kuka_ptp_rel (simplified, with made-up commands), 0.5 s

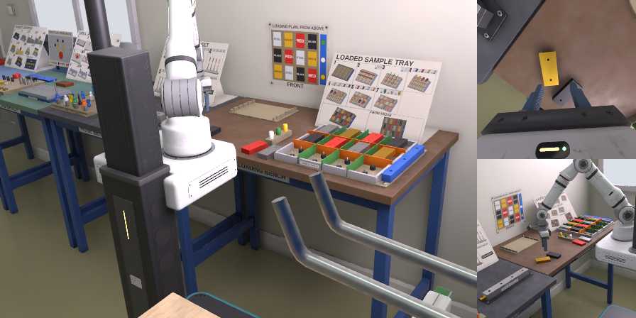R joints -38 35 110 -1 36 -10, 457 312 92, 0 -1 -100, 75 -66 1, 54. Torso joints 555. Base. Camera -914 -978 673, 71 58 -40, 61 -79 -6

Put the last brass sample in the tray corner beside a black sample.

PTP_REL {A1 -2.02, A2 4.14, A3 -2.19, A4 -0.48, A5 -1.98, A6 2.13}
